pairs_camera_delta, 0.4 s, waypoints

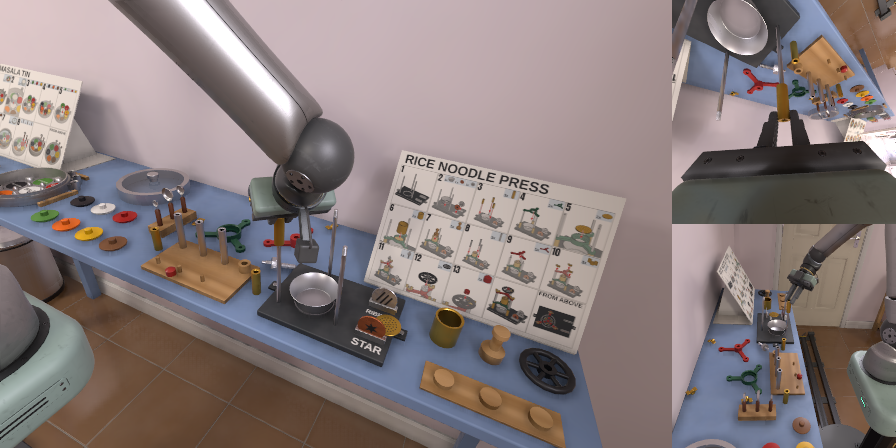R -93 -13 553, -33 26 91, -92 12 -37, 17. Base. Camera 490, 9 -85 -51

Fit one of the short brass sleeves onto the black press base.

position x=-7 y=+66 z=+40 rotation rx=-0.1 ry=+1.1 rz=+0.3 grip=-17
